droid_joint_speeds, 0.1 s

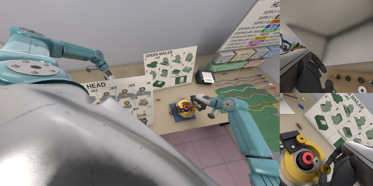R joints 41 18 -46 72 55 -58 -30, 518 -79 99, 0 -2 -100, 52 86 -2, 14, tips 17 26 107, 18 67 108, 6 44 63. L joints 53 81 -91 81 135 -60 -120, 282 460 106, 0 0 -100, 4 100 0, 11, tips 17 -28 107, 18 -66 107, 6 -44 74. Torso joints 433. Base. Head 39 58. Camera 86 43 675, 41 33 -85, 63 -78 0

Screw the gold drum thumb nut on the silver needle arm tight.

[0.39, -0.26, -0.08, -0.82, 0.68, -0.48, -1.56, 0.92, 0.000, 0.000, 0.000, -0.001, 0.011, 0.000, 0.000, 0.000, 0.000, 0.00, 0.01, 0.00, 0.02, -0.01, 0.01, 0.01, 0.88, 0.000, 0.000, 0.000, 0.000, 0.000, 0.000, 0.000, 0.000, 0.000, 0.000, 0.000, 0.000, 0.00, 0.00, 0.00]
